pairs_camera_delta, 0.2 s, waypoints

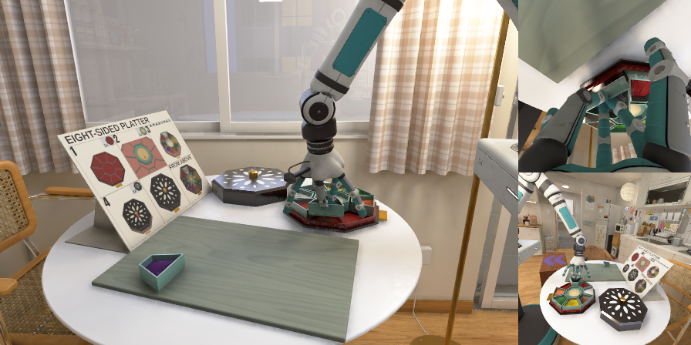R 163 78 855, 16 88 46, 31 -48 82, 0, tips 0 -6 145, 89 -29 145, 5 7 147, -6 7 147, -89 -29 145. Base. Camera 1138, -2 -95 -30

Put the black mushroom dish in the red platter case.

position x=+0 y=+10 z=+3 rotation rx=+0.4 ry=+0.3 rz=-0.1 grip=+25 thumb thumb_x=-1 thumb_y=+26 thumb_z=-21 index index_x=+1 index_y=+0 index_z=+0 middle middle_x=-17 middle_y=-25 middle_z=-23 ring ring_x=+17 ring_y=-22 ring_z=-22 little little_x=-1 little_y=+0 little_z=+0 | base forward=+0 left=+0 turn_left=+0.0
